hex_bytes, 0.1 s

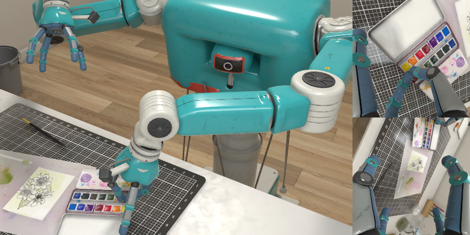R -283 457 852, 4 76 -65, -67 -46 -58, 124, tips 0 -69 124, 68 0 123, 0 68 123, -68 0 123. L -113 615 576, -36 93 -1, -93 -36 -5, 0, tips 0 6 122, 86 0 116, 0 -4 122, -86 0 116. Camera 662, -1 59 81, 100 1 0

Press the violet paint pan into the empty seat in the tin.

80080080080080080002A8008008008008008008008008008008008007F78A483D7AC7FE7F2FFF800800800800800800800800800800800800
